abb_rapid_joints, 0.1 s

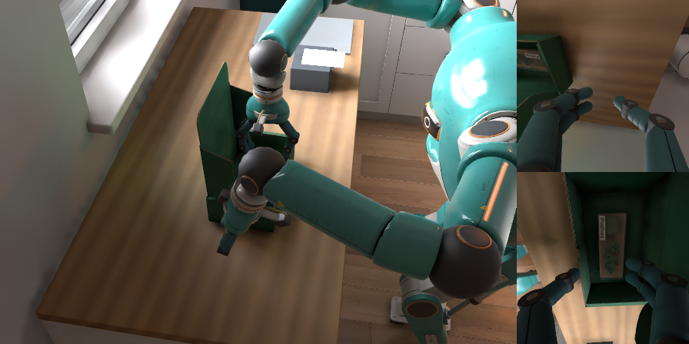R joints 134 24 -89 72 109 -83 78, 507 104 113, 0 0 -100, 100 -6 0, 65, tips 0 -42 146, 12 41 147, -12 41 147. L joints 97 103 -62 104 106 -69 -68, 536 379 152, 32 -20 -93, 12 98 -17, 29, tips 0 24 145, 12 -22 146, -12 -23 146. Torso joints 366. Base. Camera 363 1001 951, 13 -70 -71, -99 -17 -1
T_ROB_R: MoveAbsJ [133.6,24.1,-89.0,71.9,108.9,-82.9,78.0], vmax, fine, tool0;
T_ROB_R: g_MoveTo 65.1;
T_ROB_R: Set_thumb [0.0,-41.6,145.6];
T_ROB_R: Set_index [11.5,40.6,146.8];
T_ROB_R: Set_middle [-11.5,40.7,146.8];
T_ROB_L: MoveAbsJ [96.6,103.2,-62.1,104.5,106.3,-68.9,-68.1], vmax, fine, tool0;
T_ROB_L: g_MoveTo 29.4;
T_ROB_L: Set_thumb [0.0,24.0,145.3];
T_ROB_L: Set_index [11.5,-22.4,146.4];
T_ROB_L: Set_middle [-11.5,-22.6,146.3];
Set_torso [365.8];
Set_base [0.0,0.0,0.0];

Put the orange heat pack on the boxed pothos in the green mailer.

T_ROB_R: MoveAbsJ [135.4,33.7,-89.7,88.8,109.8,-80.5,84.9], vmax, fine, tool0;
T_ROB_R: g_MoveTo 72.2;
T_ROB_R: Set_thumb [0.0,-45.4,145.6];
T_ROB_R: Set_index [11.5,44.0,146.8];
T_ROB_R: Set_middle [-11.5,44.1,146.8];
T_ROB_L: MoveAbsJ [96.8,103.2,-61.9,104.5,106.3,-69.1,-68.1], vmax, fine, tool0;
T_ROB_L: g_MoveTo 29.9;
T_ROB_L: Set_thumb [0.0,24.2,144.9];
T_ROB_L: Set_index [11.5,-22.6,146.4];
T_ROB_L: Set_middle [-11.5,-23.0,146.4];
Set_torso [364.5];
